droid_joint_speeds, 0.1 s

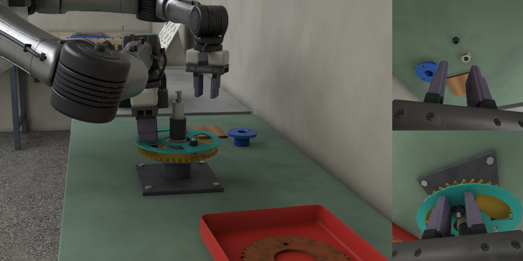R joints 69 43 -85 128 68 -92 86, 394 -146 107, 7 0 -100, 3 100 0, 23. L joints 87 21 -93 92 87 -86 -41, 534 45 162, 0 0 -100, -93 38 0, 30. Torso joints 372. Base. Camera 419 -1238 418, 7 96 -27, 100 -6 3

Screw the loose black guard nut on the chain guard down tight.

[0.00, 0.00, -0.01, 0.00, -0.01, 0.03, -0.23, 0.93, 0.00, 0.01, 0.00, 0.01, 0.00, 0.00, 0.00, 0.68, 0.001, 0.000, 0.000, 0.00]
